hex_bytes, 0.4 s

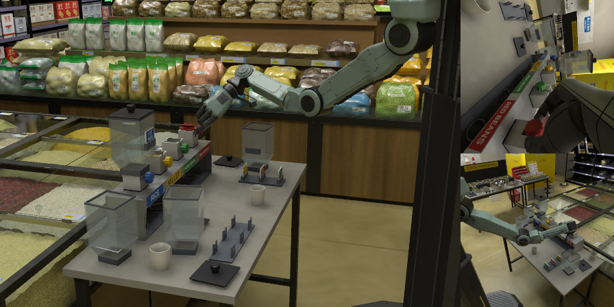R -116 583 2048, -64 74 21, -31 0 -95, 17, tips 20 31 148, 20 79 150, 8 54 75, -14 51 67. Base. Camera 1512, 0 32 95, 100 1 0

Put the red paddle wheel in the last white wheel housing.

8BF8018D1800800800FC1800800800800800800800800800800800800800800800
